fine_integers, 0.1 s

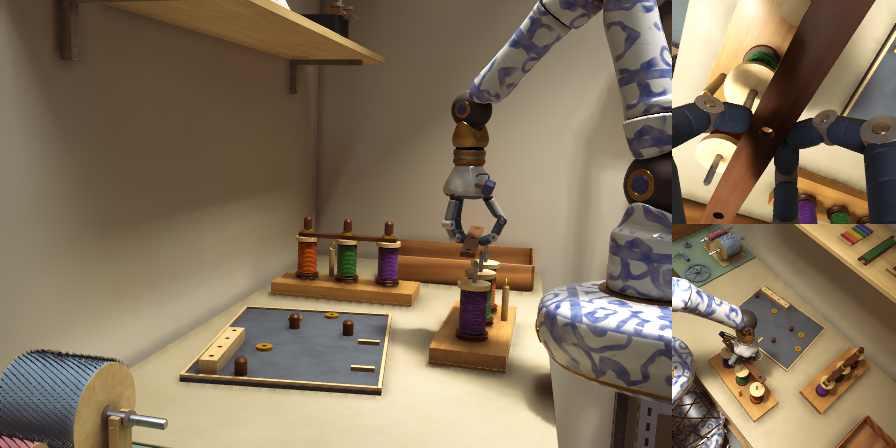R 365 -176 972, 0 0 -100, 100 -3 0, 17, tips 0 -33 134, 9 6 130, -5 5 131. Base. Camera 258 1121 1189, 27 -95 -14, -96 -27 2
36492,-17620,97183,22504,21904,-85,1742,0,-3251,13365,898,589,13040,-483,490,13116,0,0,0

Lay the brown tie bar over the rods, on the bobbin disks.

35951,-18238,97380,22577,21823,-196,285,0,-2725,13155,597,209,12751,-172,-81,12726,15,-5,2
